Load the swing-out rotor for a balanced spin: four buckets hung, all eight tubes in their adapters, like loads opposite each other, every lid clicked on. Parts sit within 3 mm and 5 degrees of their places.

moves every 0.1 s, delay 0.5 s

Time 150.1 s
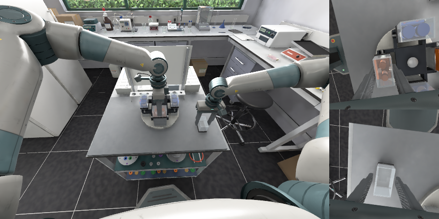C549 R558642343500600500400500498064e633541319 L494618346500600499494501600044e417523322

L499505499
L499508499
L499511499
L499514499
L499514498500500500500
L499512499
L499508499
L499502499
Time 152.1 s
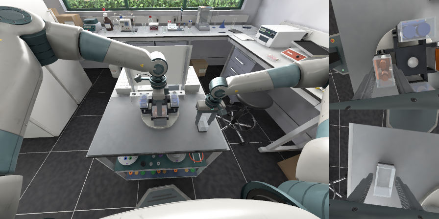C549 R558641343500600500400500498064e633541318 L494618346500600500494500600044e417523322

R499499499500500500490
R499498499 L499498498
R499492499 L499492498
R499483499 L499483498
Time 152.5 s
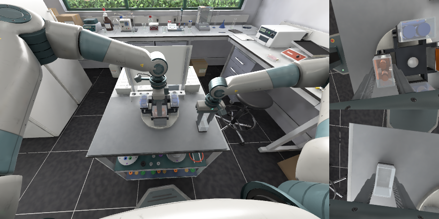C549 R558641343501600500400501498045e633541319 L494618346500600500494500600044e417522322

R499468498 L497468499
R499455498e503478492 L492456500
R499442499e504471489 L477451503
R498435500e502468489 L460453506
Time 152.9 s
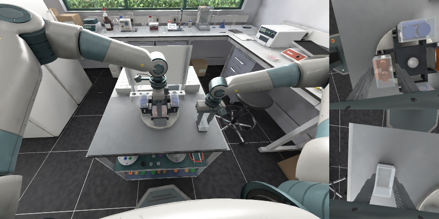C549 R558641343500600500400500498045e633541319 L494618346500600500494500600059e417522322

R493434503500495499500 L444463508
R487439508500490499500 L435473510
R479450514499483499500 L430482511e450499477
R474462519499479500500 L429488512
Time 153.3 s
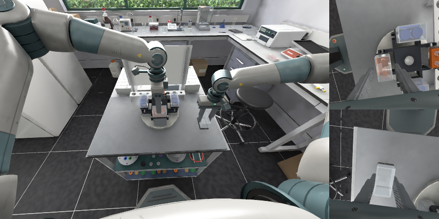C549 R558631343500600501400500498045e634537316 L493607346500600500494500600059e416518320

R469471522500477500500 L430491511
R467478523500476500500 L432492511
R465482524500476500500 L438493509
R464485525500475500500e463492524 L446494508e472505481
